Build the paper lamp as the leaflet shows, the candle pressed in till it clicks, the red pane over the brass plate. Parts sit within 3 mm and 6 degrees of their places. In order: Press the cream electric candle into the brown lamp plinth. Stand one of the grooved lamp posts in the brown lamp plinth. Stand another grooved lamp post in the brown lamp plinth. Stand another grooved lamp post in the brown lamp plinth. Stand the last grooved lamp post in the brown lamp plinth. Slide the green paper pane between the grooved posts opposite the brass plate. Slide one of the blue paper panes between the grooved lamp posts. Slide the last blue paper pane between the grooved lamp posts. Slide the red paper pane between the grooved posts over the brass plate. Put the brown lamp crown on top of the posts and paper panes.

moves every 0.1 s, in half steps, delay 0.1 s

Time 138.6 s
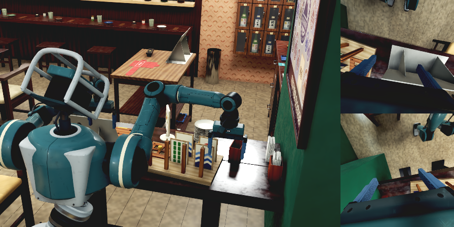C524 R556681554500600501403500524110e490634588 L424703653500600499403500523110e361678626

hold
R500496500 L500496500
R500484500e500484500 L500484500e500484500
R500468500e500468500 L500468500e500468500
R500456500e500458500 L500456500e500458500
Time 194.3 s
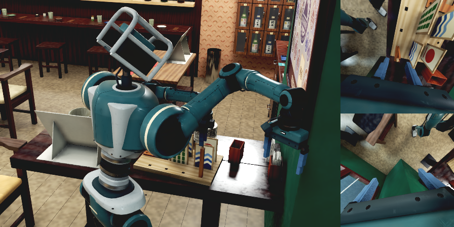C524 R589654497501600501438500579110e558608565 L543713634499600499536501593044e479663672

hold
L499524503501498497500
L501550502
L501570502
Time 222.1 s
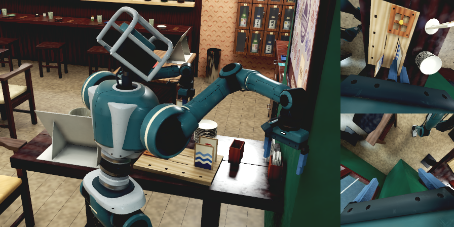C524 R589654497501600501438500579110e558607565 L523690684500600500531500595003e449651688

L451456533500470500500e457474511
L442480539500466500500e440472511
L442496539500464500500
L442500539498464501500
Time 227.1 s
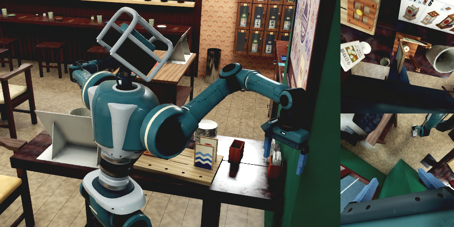C524 R589654497501600501439500579110e558608565 L444700736500600500403500523003e394645681

L501564502
L503564501
L502566499
L500564500e506504504
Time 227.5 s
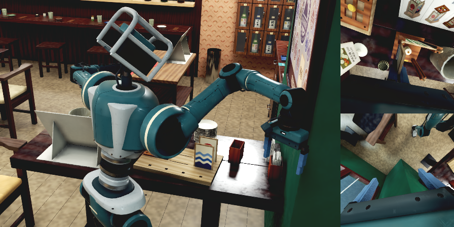C524 R589654497501600501439500579110e558608565 L444713736500600500403500523003e395647681

L501564502
L501558502
L500544500
L500528500
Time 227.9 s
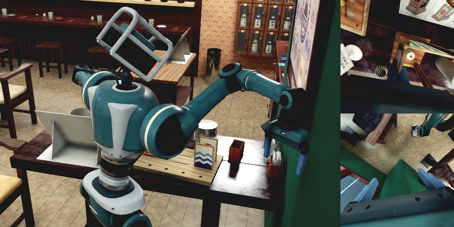C524 R589654497501600501439500579110e558607565 L444727736500600500403500523003e397649682

L500520500
L500514500
L501506502
hold
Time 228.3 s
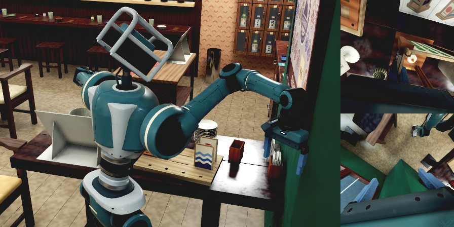C524 R589654497501600501439500579110e558607565 L444732736500600500403500523003e399651683

hold
L500502500502500499525
hold
L500502500
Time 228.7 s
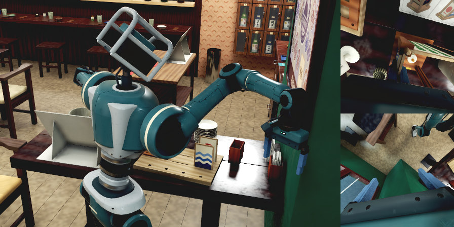C524 R589654497501600501439500579110e558608565 L444732736500600500403500523008e399651683

hold
hold
hold
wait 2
L500476500
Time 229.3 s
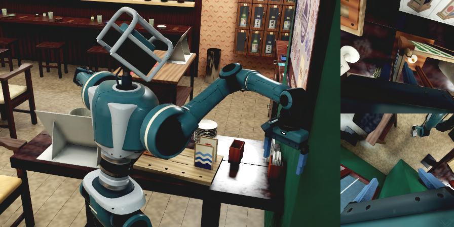C524 R589654497501600501439500579110e558608565 L444732736500600500403500523028e399651683

L500448500
L500424500
L505410496498502501506
L522414480498510501500
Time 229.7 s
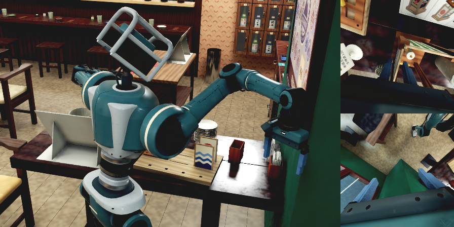C524 R589654497501600501439500579110e558608565 L445722736500600501403500523028e396648682

L544432465500520500500
L560462452500528500500
L572488443498534501500
L575500439498536501500
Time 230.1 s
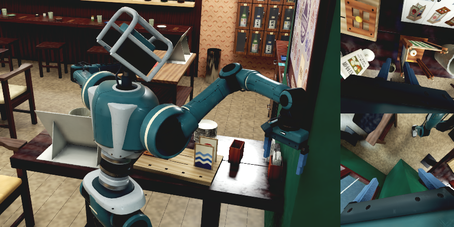C524 R589654497501600501439500579110e558608565 L453707729500600500407500536034e395646682

L577500439500536500500
L577500439500536500500e535502516
L575500439500536500500e544506517
L575500441500534500500e545512516
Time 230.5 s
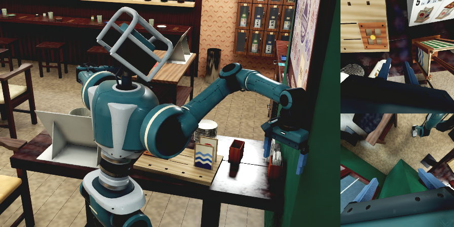C524 R589654497501600501439500579110e558608565 L470707715500600500420500560034e402648685

L575502439500534500500e552514516
L577498439500536500500e558512515
L575500439498536501500e562510514
L575500439500536500500
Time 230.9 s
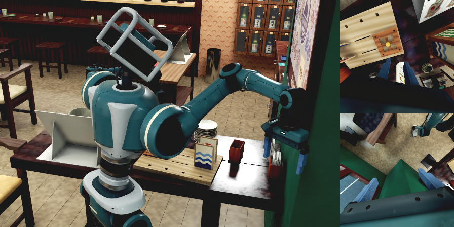C524 R589654497501600501439500579110e558608565 L489707700499600500442500582034e417651689

L577500439500536500500
L575500439500534500500
L575500439499534498500
L575500439499536498500
